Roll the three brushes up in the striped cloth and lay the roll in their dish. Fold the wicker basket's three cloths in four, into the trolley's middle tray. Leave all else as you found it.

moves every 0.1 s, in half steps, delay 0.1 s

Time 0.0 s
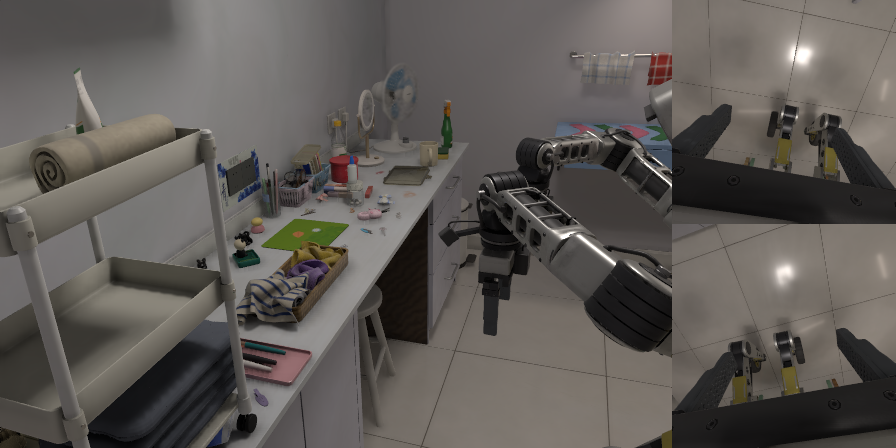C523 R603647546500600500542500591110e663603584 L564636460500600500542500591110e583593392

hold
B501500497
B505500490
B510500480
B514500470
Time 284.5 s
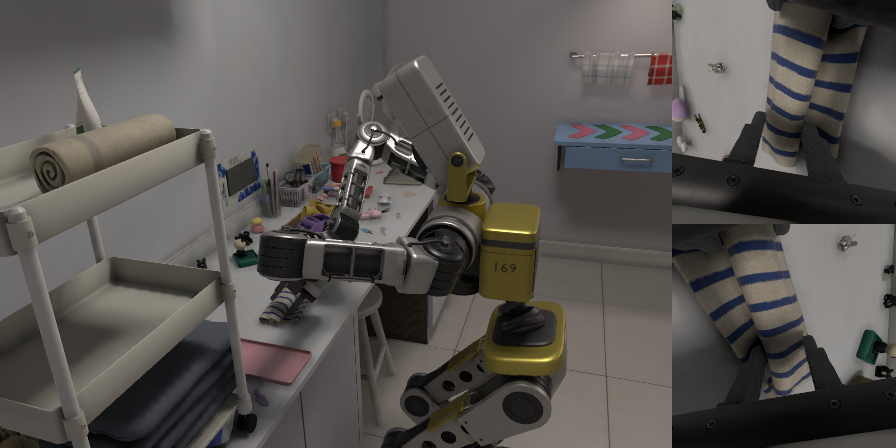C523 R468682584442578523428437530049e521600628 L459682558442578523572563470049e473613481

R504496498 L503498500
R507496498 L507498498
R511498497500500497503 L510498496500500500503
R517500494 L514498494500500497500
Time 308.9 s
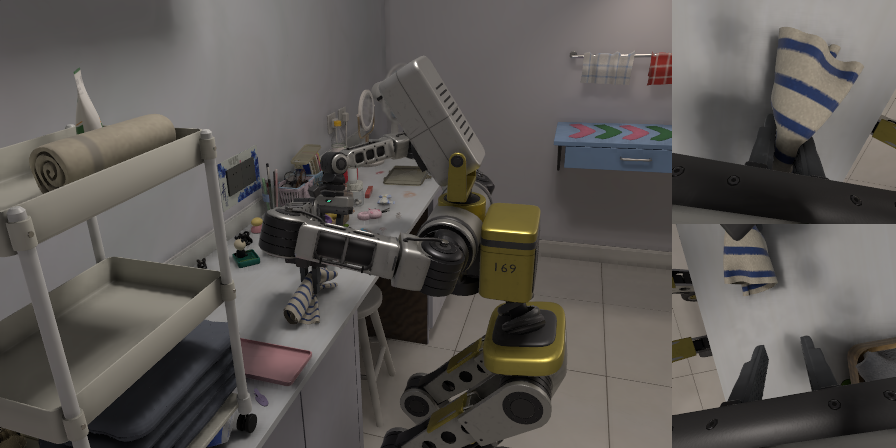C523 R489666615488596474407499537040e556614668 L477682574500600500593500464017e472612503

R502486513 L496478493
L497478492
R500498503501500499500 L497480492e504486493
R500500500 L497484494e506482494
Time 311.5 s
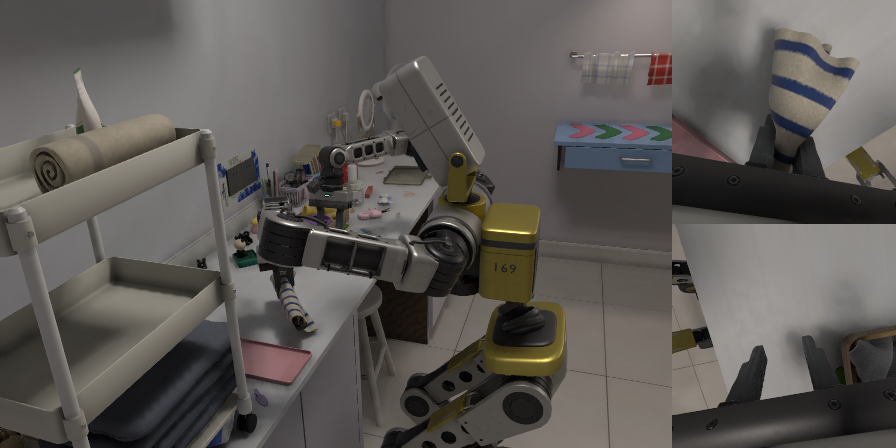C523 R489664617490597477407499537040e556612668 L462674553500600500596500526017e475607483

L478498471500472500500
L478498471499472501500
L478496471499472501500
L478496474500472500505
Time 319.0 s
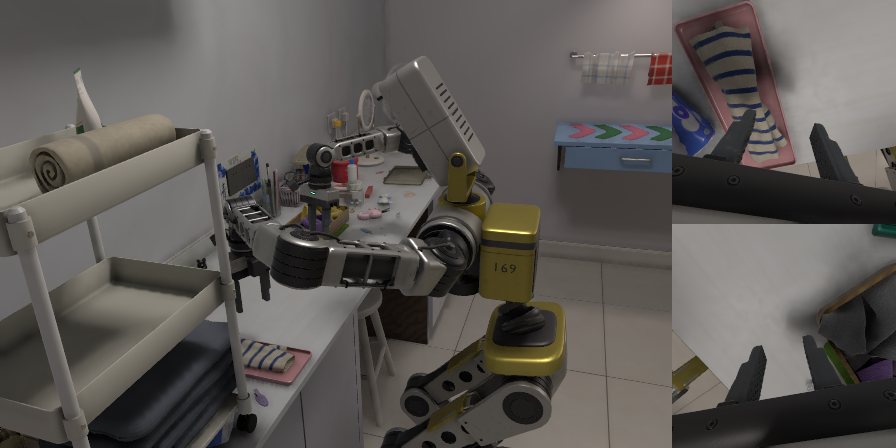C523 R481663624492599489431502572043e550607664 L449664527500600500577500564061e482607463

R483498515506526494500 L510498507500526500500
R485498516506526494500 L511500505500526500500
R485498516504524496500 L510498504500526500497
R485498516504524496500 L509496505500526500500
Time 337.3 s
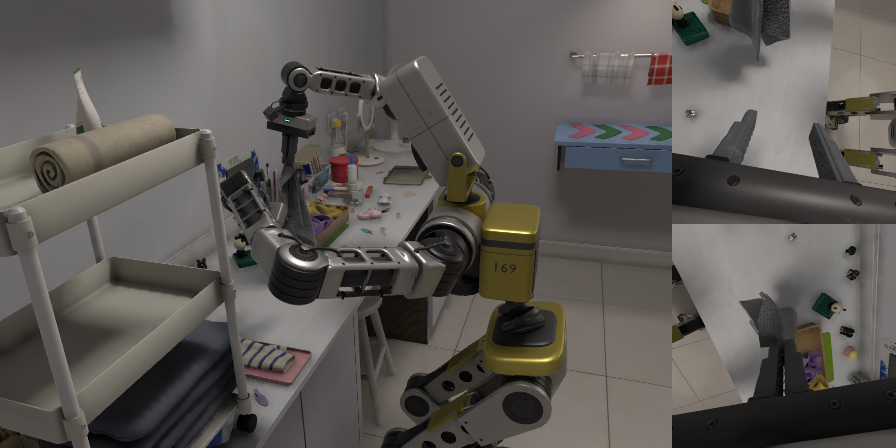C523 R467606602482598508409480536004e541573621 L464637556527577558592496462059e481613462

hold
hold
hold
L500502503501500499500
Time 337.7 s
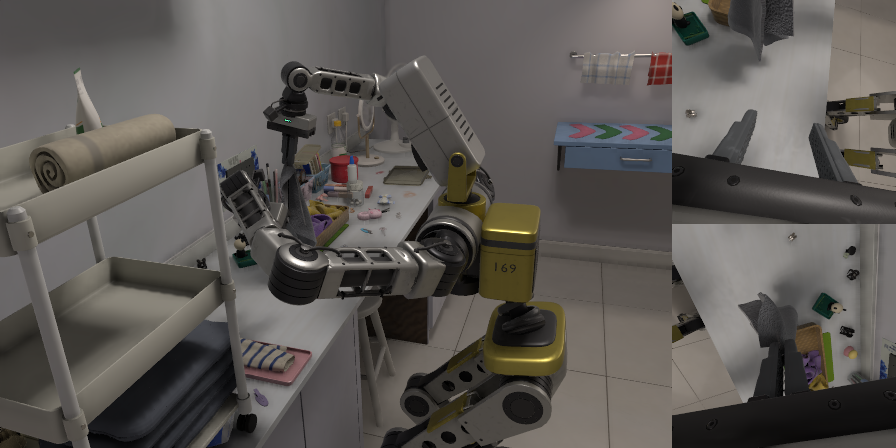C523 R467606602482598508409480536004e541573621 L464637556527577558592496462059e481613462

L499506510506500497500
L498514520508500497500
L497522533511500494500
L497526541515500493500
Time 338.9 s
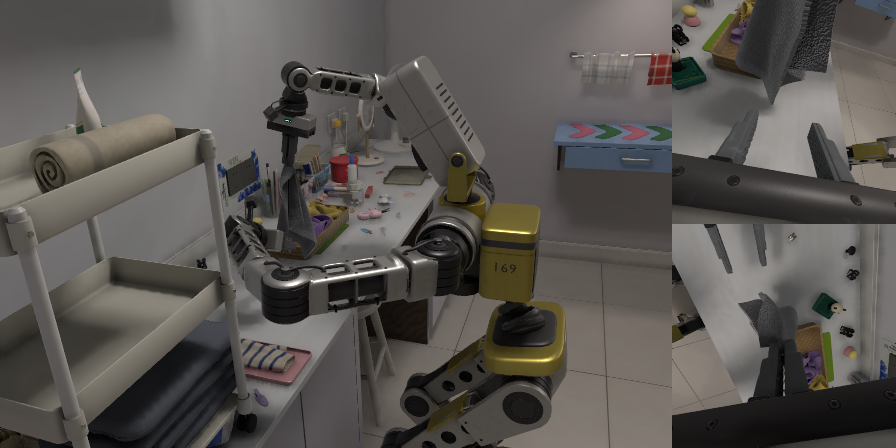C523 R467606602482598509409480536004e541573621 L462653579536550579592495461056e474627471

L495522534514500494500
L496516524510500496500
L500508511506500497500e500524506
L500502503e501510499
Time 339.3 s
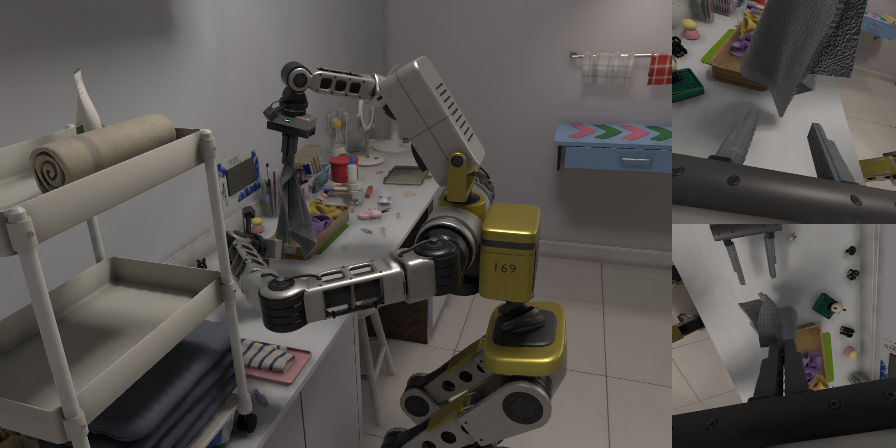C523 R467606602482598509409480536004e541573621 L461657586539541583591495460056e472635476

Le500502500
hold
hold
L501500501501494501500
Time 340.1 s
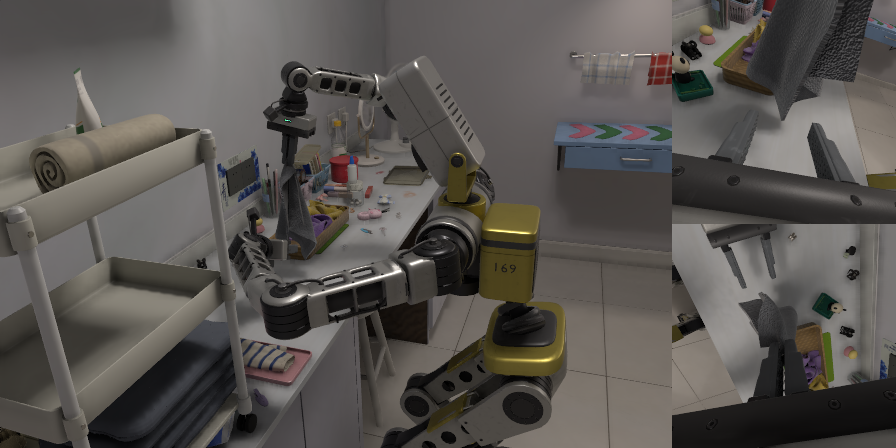C523 R467606602482598508409480536004e541573621 L461657587528538588596497472056e474636473

L503502503506472503497
L503500503506472503500
L504500501507472501500
L504500501507474501500
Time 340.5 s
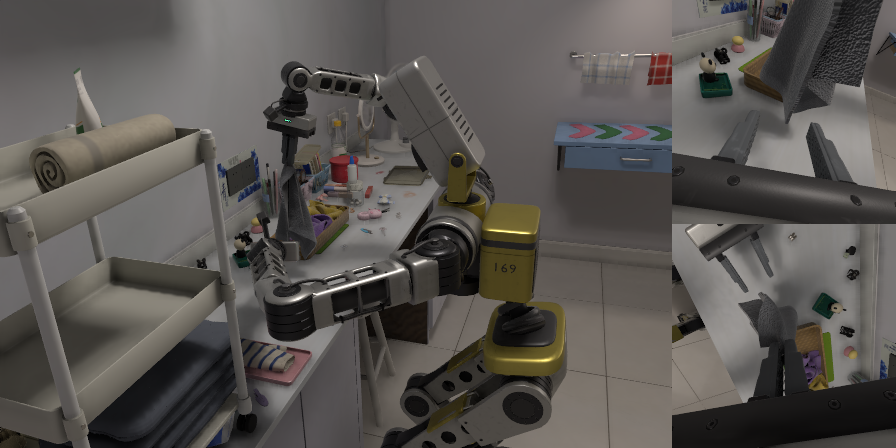C523 R467606602482598508409480536004e541573621 L462657587507534594600499493053e476634467

L503500503507476501500
L507500504507476501500e503384528
L504498501506476500500e508376546
L496500496504472501497
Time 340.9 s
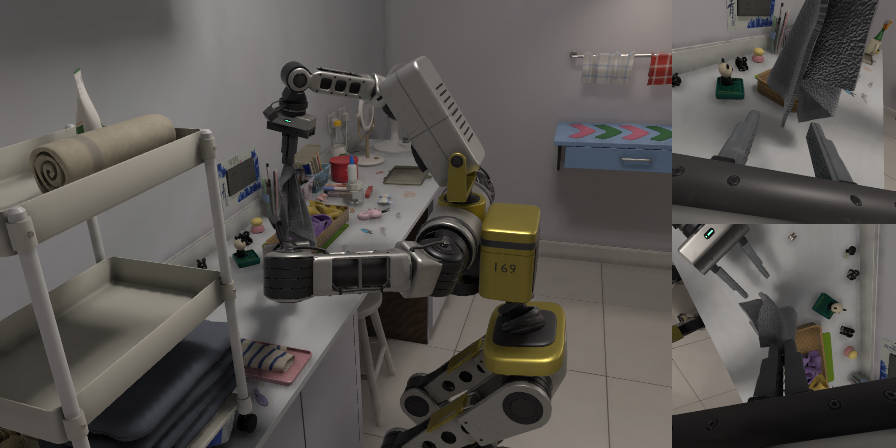C523 R467606602482598509409480536004e541573621 L463657588489529595599500511053e477617468

L497502497506472503500
L497504497506474503500
L499502499504478501500
L497502506501486501500
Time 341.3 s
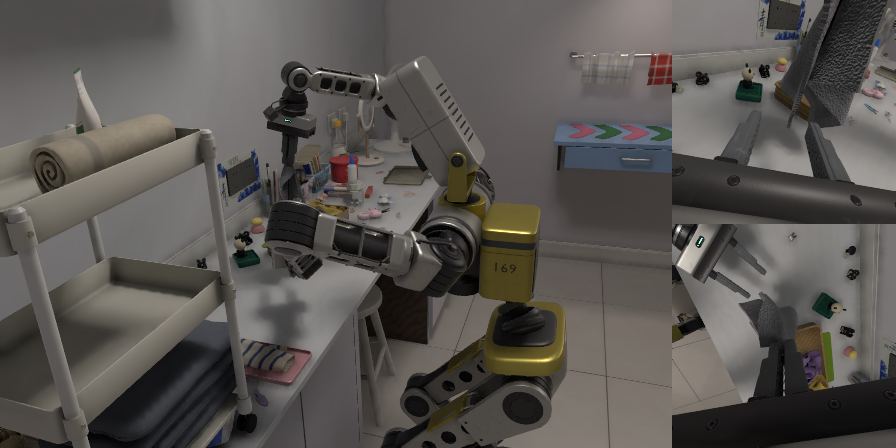C523 R467606602482598509409480536004e541573621 L463658587470525592595500531050e479600479

L493506521
L488510533
L487510534
L489508531
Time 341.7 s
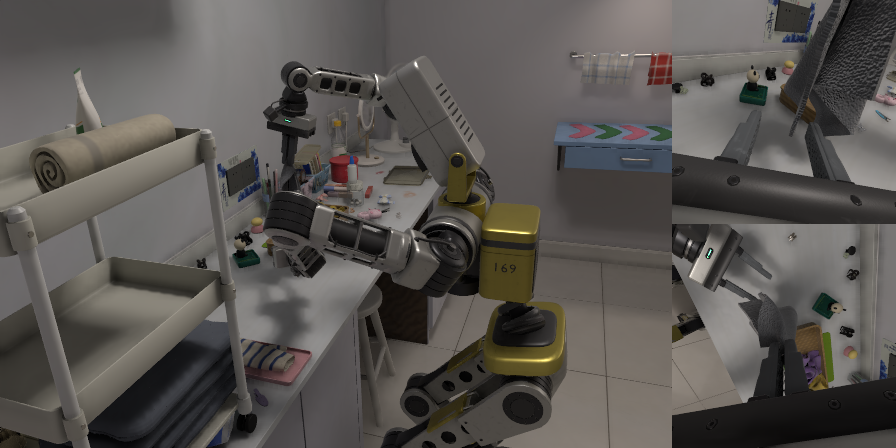C523 R467606602482598509409480536004e541573621 L461659592466524591594500535050e478598487

L491506527
L493504521
L495504514
L496502507
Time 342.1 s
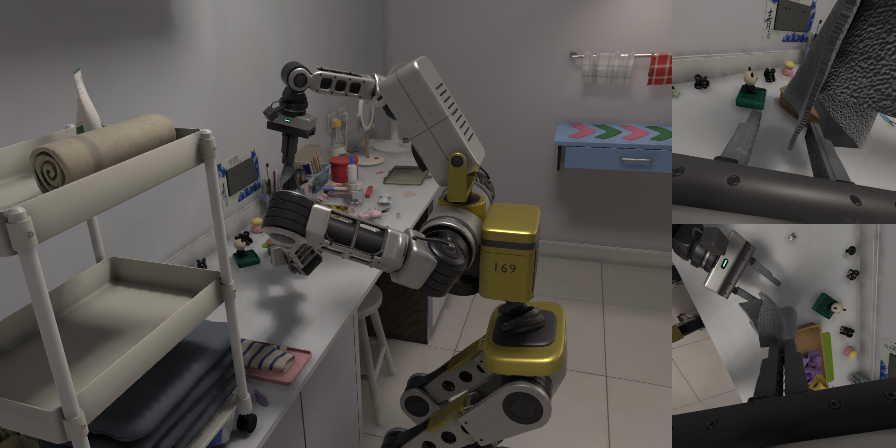C523 R467606602482598509409480536004e541573621 L459660598467524591594500534050e476600492

L499502504
hold
hold
hold
L501498499500498500480
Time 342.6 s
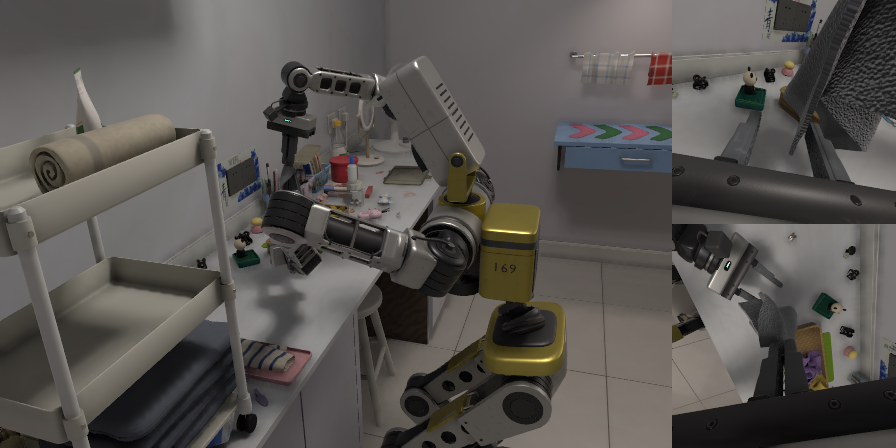C523 R467606602482598508409480536004e541573621 L459661599467524591594500534050e476600494

L501498499503498500462
L503500500
L504500501500500500494
L504500501500500500488
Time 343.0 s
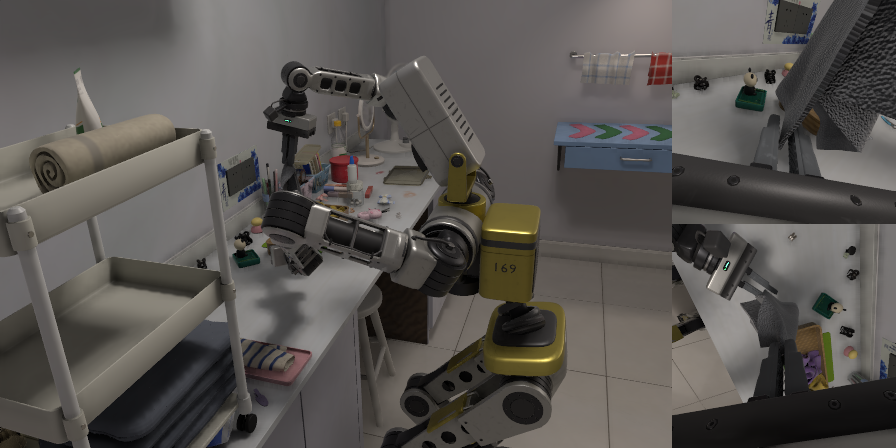C523 R467606602482598508409480536004e541573621 L459660598466523591594500535012e476600494

L503500500
hold
L500496500
hold
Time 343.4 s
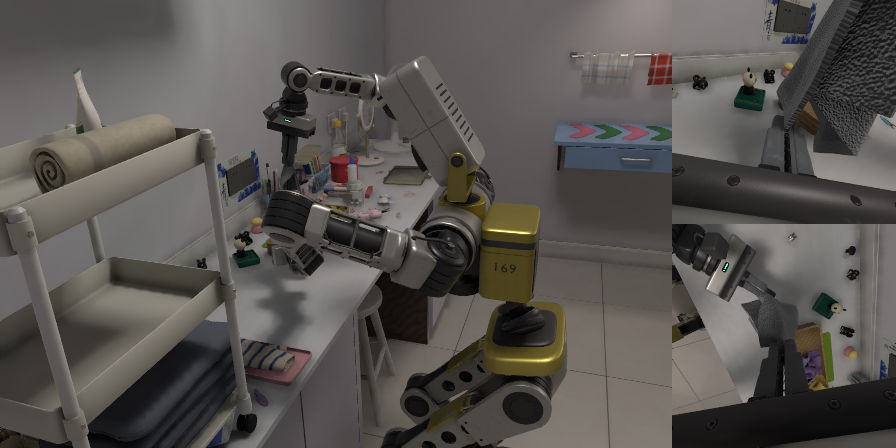C523 R467606602482598508409480536004e541573621 L460660599466523591594500535003e476600494

L500496500
hold
hold
hold
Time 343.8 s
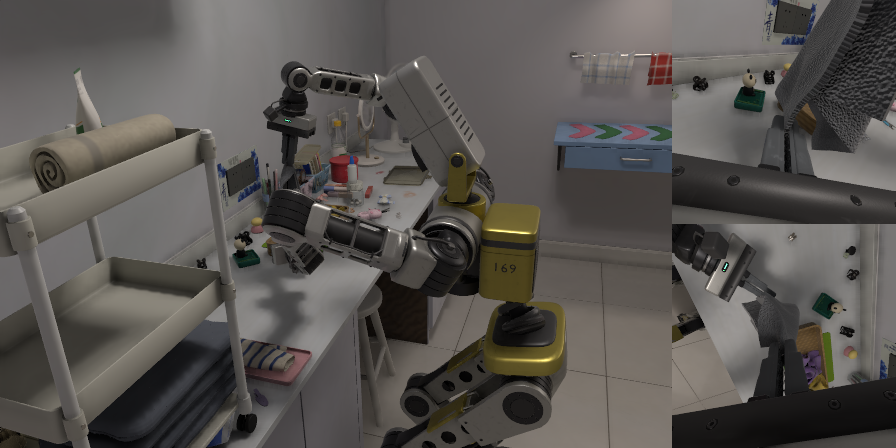C523 R467606602482598508409480536004e541573621 L460660599466523591594500535003e476600494

L498498493494504500500
R503500500499500499500 L498496484486506500500
R507500501500500497500 L497496475480508500500
R509500503500500497500 L496494466475512501500
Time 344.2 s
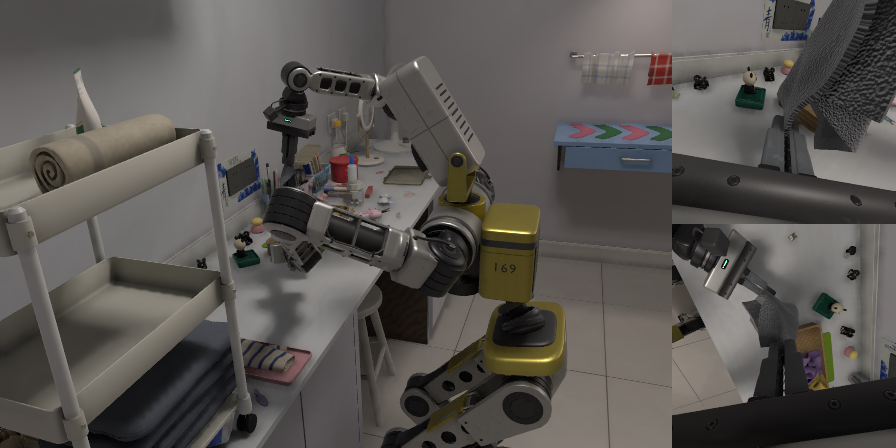C523 R467606602482598508409481536004e541573622 L459659597468528591594502533003e478597492

R508500500498500496500 L493492461472514501500
R510502501 L493490461472512501500
R510506504497500497500 L493488461473512499500
R510506504497500497500 L493486461473514499500
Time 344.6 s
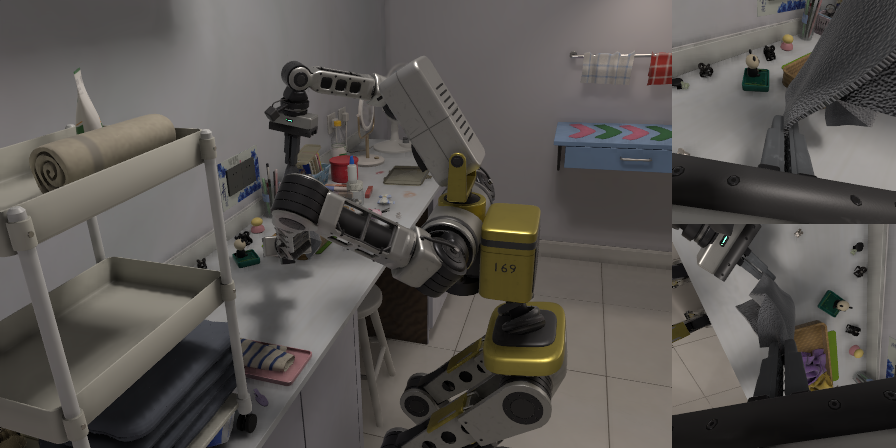C523 R469606602485599507408484536004e542573622 L458658589476545586597508524003e483589485

R509508505498500496500 L493486458472514501500
R510510507 L495484459472512501500e516492469
R510514507498500496500e507496507 L495480459472512501500
R509516505498500496500 L492478456472512501500e506508467
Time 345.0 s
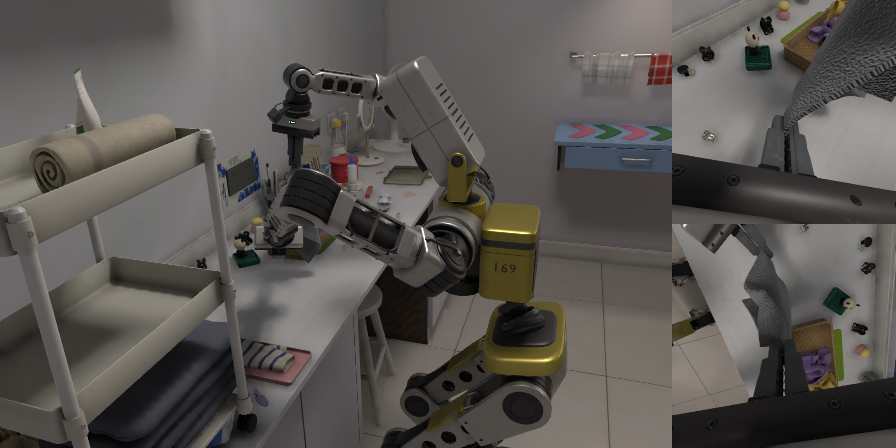C523 R471608603488599506408486537004e543573625 L457654580484562576599511512003e488586477

R509518505498500496500 L493478458473514499500e502514472
R510518504498500496500 L495478459473514499500e500512480
R509520503498500496500 L496474460472512501500e500506489
R507522501498500496500 L496472460472512501500e498504496
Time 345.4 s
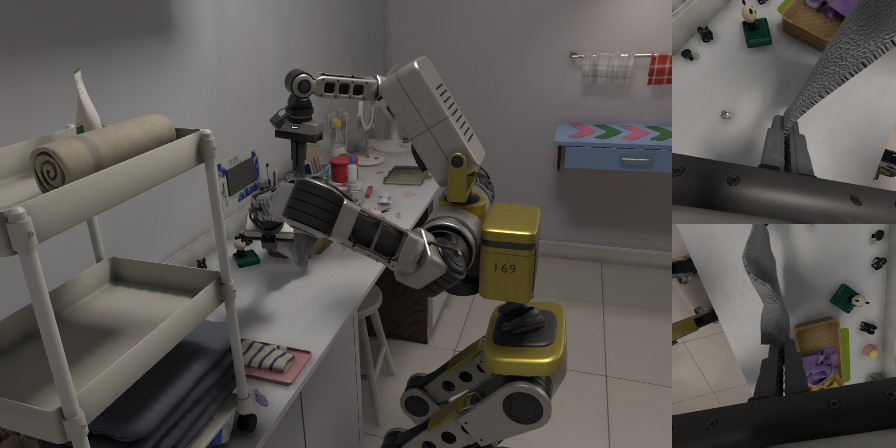C523 R473612604491599505408490537004e544573627 L455649570490577563599512500003e489588471

R506524500498500496500 L498472465472514501500e497502503
R506524500498500496500 L499472466472514501500e496500507
R504524498498500496500 L501470467472512501500e496498513
R503526494498500496500e492514514 L499470469472512501500e495496517
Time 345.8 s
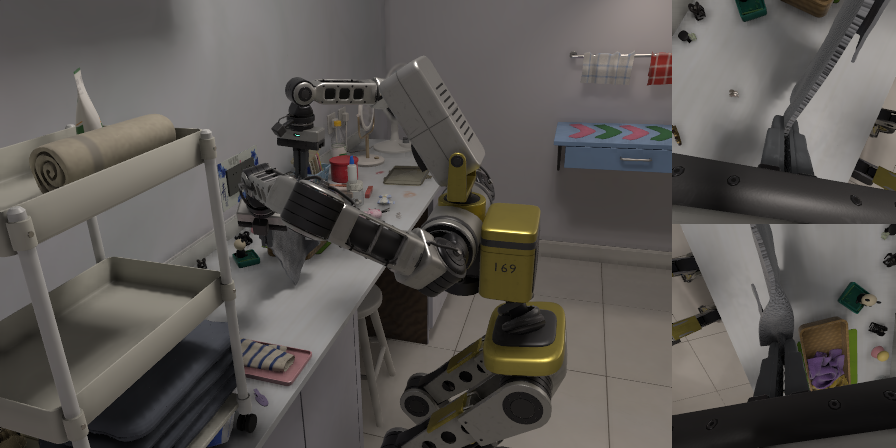C523 R475617604494600504407493537004e544574629 L455642562495589546599512488003e488589471

R503526491498500496500e489516514 L499470472473514499500
R501522490497500497500e490514510 L502472474473514499500
R503520489496500496500 L504472476472512501500
R503520486 L502472477472512501500
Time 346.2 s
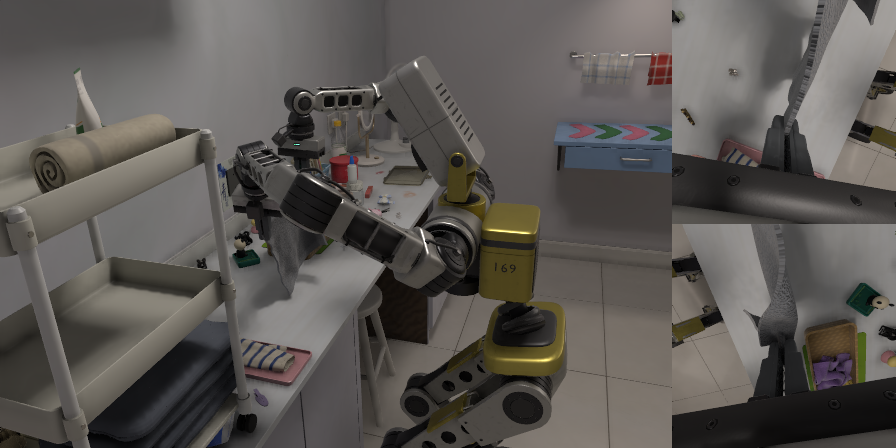C523 R475622603496600502407496538004e542577632 L455635555499596527597508476003e488587476

R501520484498500496500 L501474479472512501500
R501518484500500494500 L502476480475512501500
R498514487498500496500 L502482483480510500500
R498510490 L503488489484508499500
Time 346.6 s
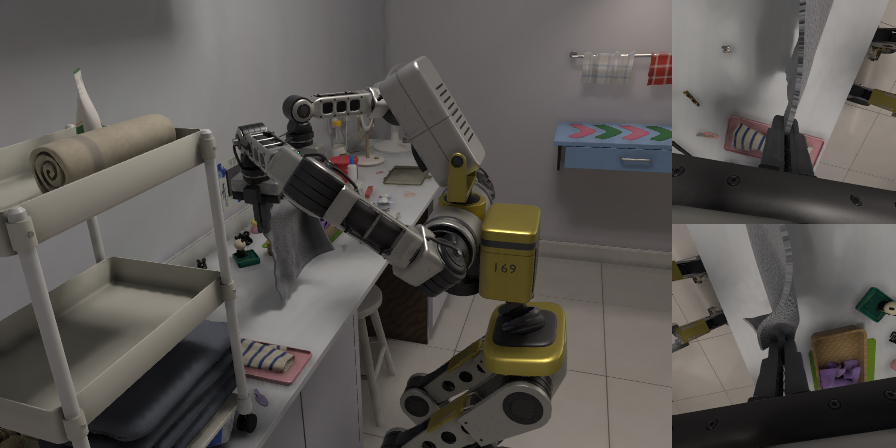C523 R475627600499600501407499538004e540579631 L455630551500600507594502467003e489582483

L501494496492504500500
hold
hold
L500500500
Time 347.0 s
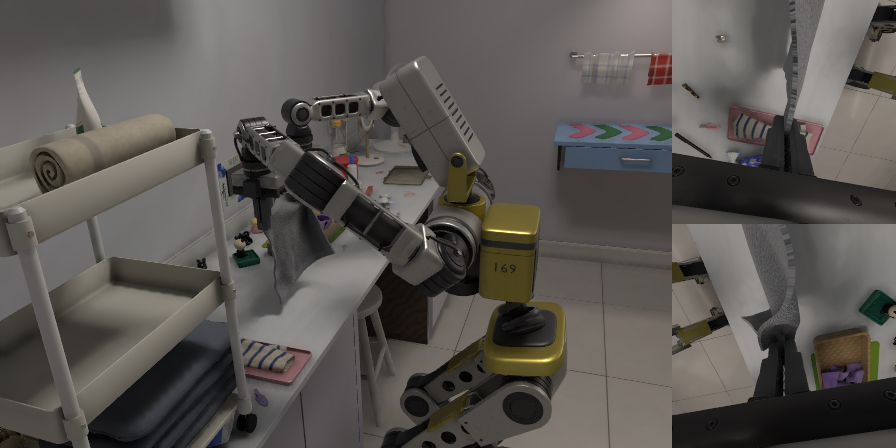C523 R475628598500600500407500538004e539579631 L456628549500600500593500463003e490581486

hold
hold
R515504493499498499500 L514498491
R532506484 L529496484e514490477
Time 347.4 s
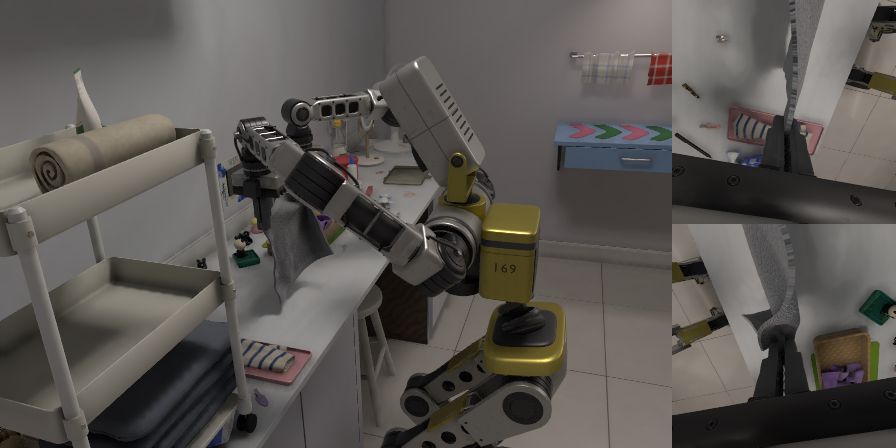C523 R475628598500600500407500538004e539579631 L456628549500600500593500463003e490581486

R548508476 L546492478500502500500e522486468
R557510472 L557490475e523488461
R559514470 L562492473e522492460
R559514470 L559494473
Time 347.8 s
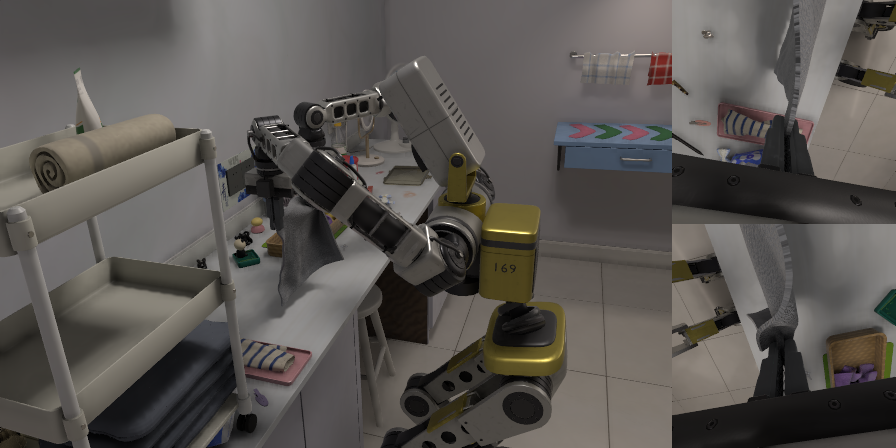C523 R485630594500600500407500537004e545576634 L465626545499600500593501463003e494579479

R557516472e530484504 L557498475e510508463
R557516472 L557500475e508512463
R556518473 L556500473
R555518475e507506518 L555500475
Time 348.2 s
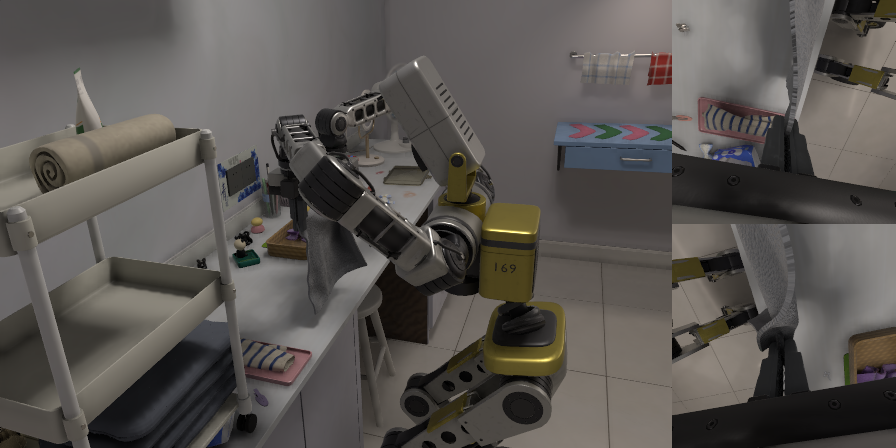C523 R498633587500600500407500537004e551573635 L478626539499600500593501463003e497580470

R545516479e500510517 L545502479
R531514485 L531502485e502510483
R511510494 L511504494e489514495
R492510503 L492508503e483512503
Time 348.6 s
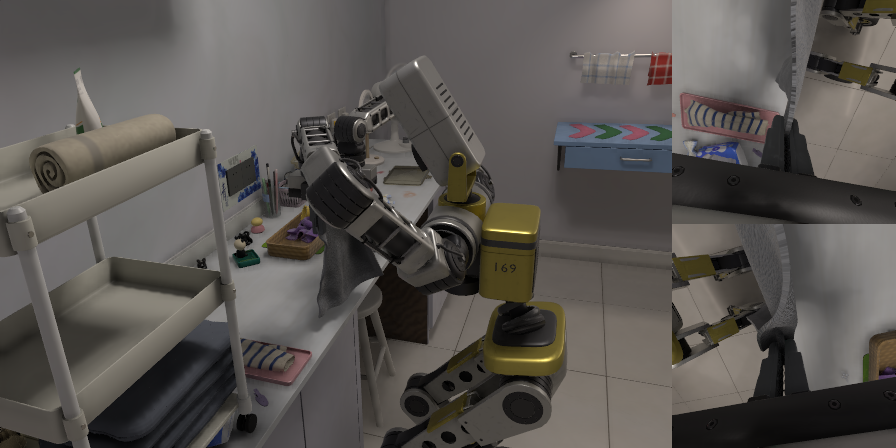C523 R507637582500600500407500537004e553574638 L488626535499600500593501463003e500581464

R479514510 L479514510
R475518512 L472518512
R472522512 L469522512
R471524511 L466524512
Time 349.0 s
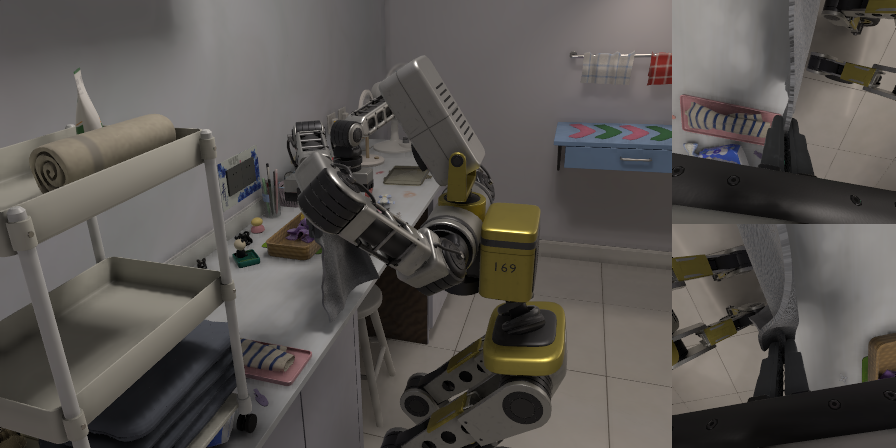C523 R504640584500600499407500537004e551575638 L484629536500600500593500463003e496583466

R469524512 L465528514
R468526513 L464530515500500500500
R468530513e480512495 L459532517
R468532513 L457534517e483508520
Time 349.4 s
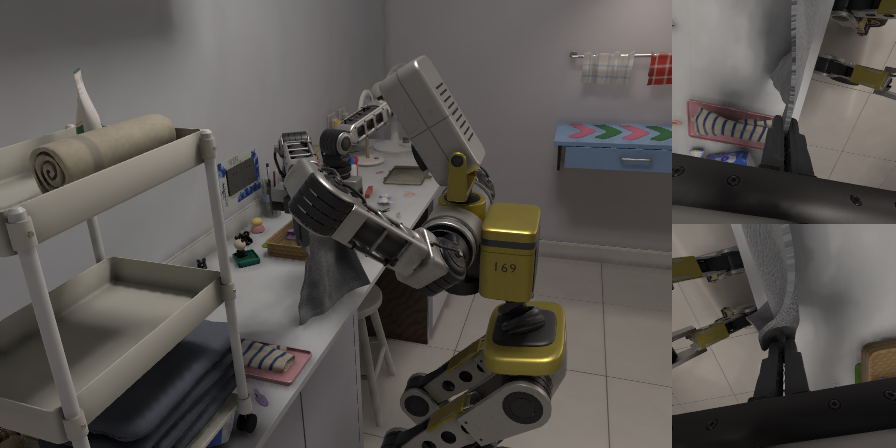C523 R497645586500600500407501537004e546578639 L477635539500600500593500463003e492586469

R466534515 L457538517e482510522
R464536515 L455542518e478514523
R465538514 L452546518e477518525
R465540514 L454544519e478518526
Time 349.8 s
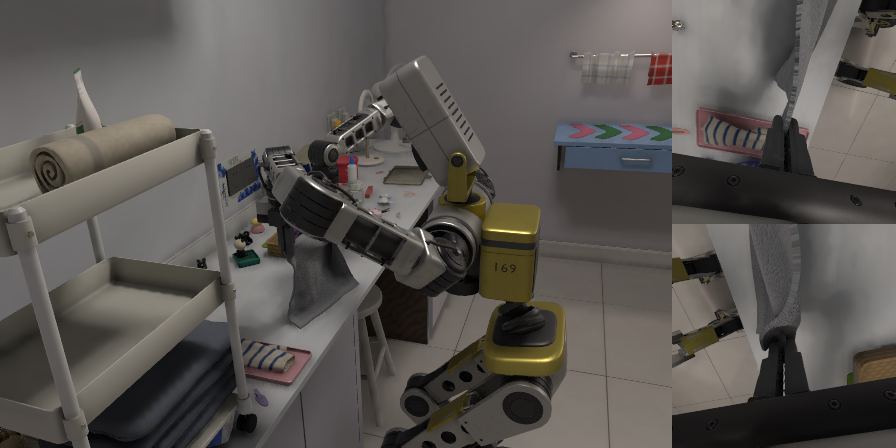C523 R489653590500600499407500537004e541582638 L467644543500600499593500463003e487588474

R464538515 L455544518e478520526
R466538515 L455546518e478520526
R465538514 L455548518e478522529
R465538514 L455548518e479524530
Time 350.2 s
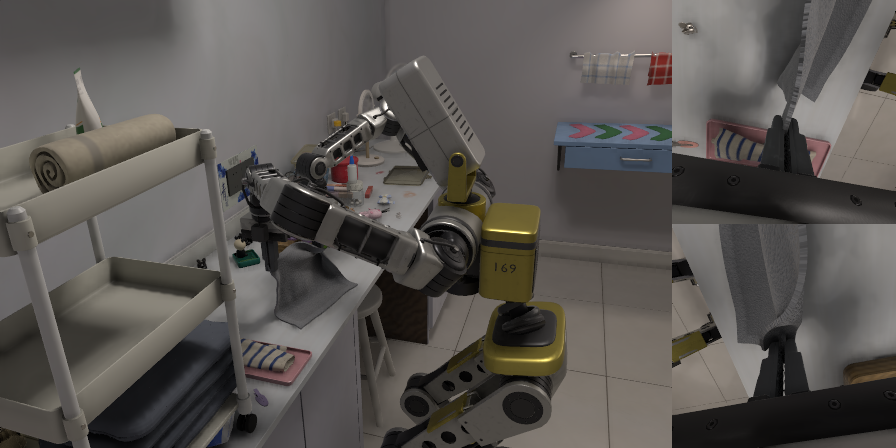C523 R482662593500600500407501537004e535587637 L457654547500600500593500463003e482593480

R466538515 L455548518
R466536515 L455548518
R465536514 L457548517
R466534512 L459546517
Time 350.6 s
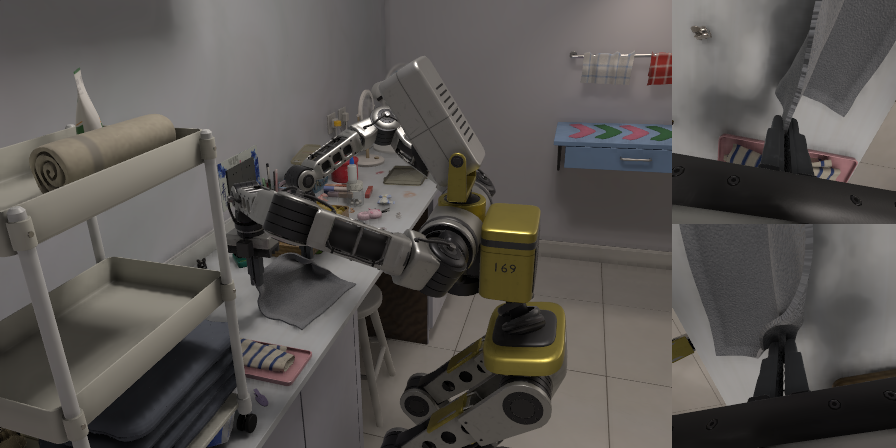C523 R474670596500600500407501537004e530593636 L447665551500600500593499463003e477599487

R469532512 L459544517
R471530513 L459542517e487526534
R468530513 L461542515e488526536
R469526512 L464540515e489528534
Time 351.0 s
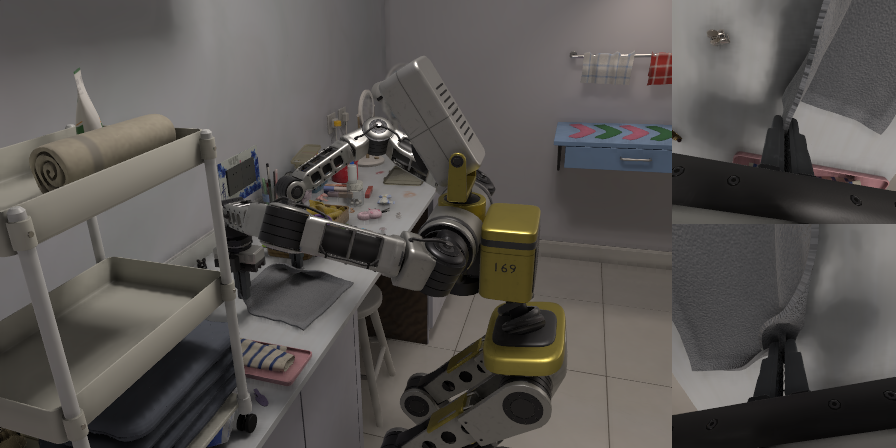C523 R467677599500600500407501537004e525600635 L438675555500600500593499463003e474606494

R478522509 L469534512
R485516507 L478524509
R492508503 L489512506
L497504503
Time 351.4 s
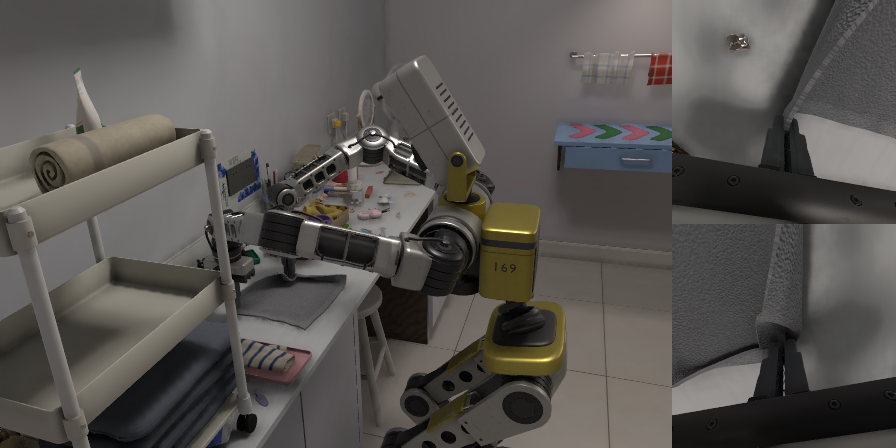C523 R461682601500600500407500537004e521605633 L431682557500600500593500463003e472611500

hold
hold
hold
hold
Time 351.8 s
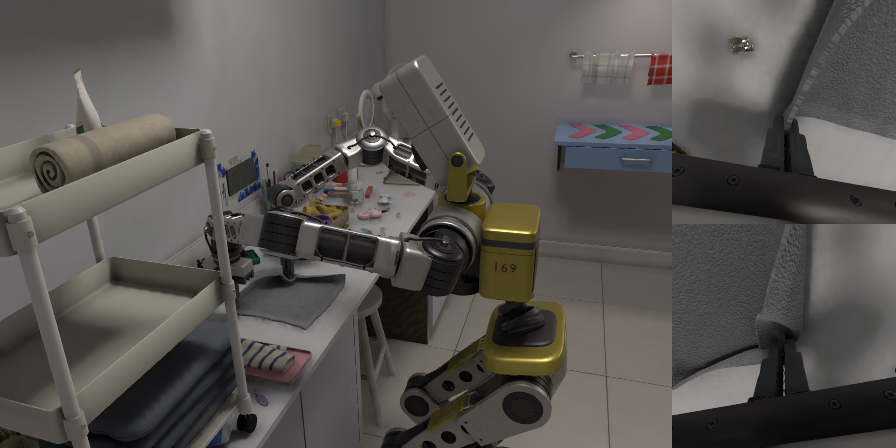C523 R461683601500600500407500537004e521605633 L430683558500600500593500463003e472612501

hold
R502500504500500500521
R502500507500500500540
R503500508
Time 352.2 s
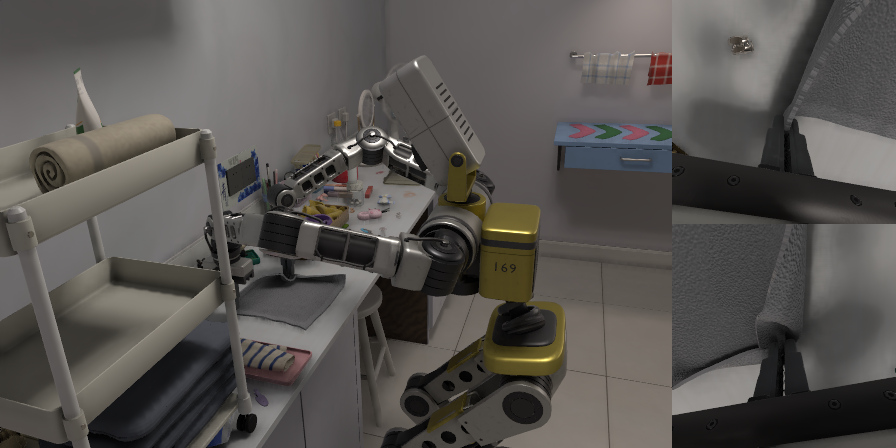C523 R461683601500600500407500537015e521605634 L430683558500600500593500463003e472612501

R503498511500500500506
R505494518
R508490521e510488510
R505486518
